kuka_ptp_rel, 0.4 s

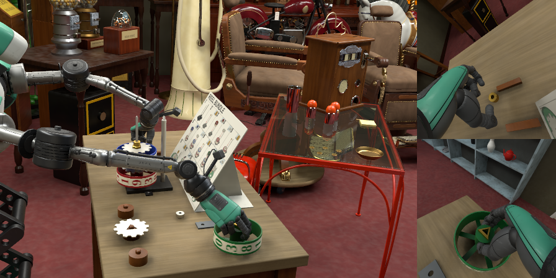R joints 100 48 -106 42 75 -41 79, 736 -526 52, 41 22 -89, 47 -88 -1, 34, tips 15 23 124, 23 71 125, 6 73 125, -10 42 56, -22 42 50. L joints 106 6 -114 54 88 -106 145, 598 126 33, 1 1 -100, 18 -98 -1, 28, tips 16 -17 107, 16 -76 108, 6 -44 74, -10 -40 66, -22 -39 60. Torso joints 206. Base. Camera 308 -1595 736, 28 89 -35, 96 -28 5

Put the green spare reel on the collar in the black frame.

R: PTP_REL {A1 10.35, A2 11.00, A3 -2.02, A4 23.71, A5 -5.13, A6 -7.02, A7 4.37}
R: GRIP(19.3)
R: SET_thumb({thumb_x 0.9, thumb_y 0.4, thumb_z 0.2})
L: PTP_REL {A1 -0.29, A2 -0.41, A3 -0.07, A4 -0.74, A5 -0.05, A6 0.08, A7 -0.30}
L: GRIP(28.1)
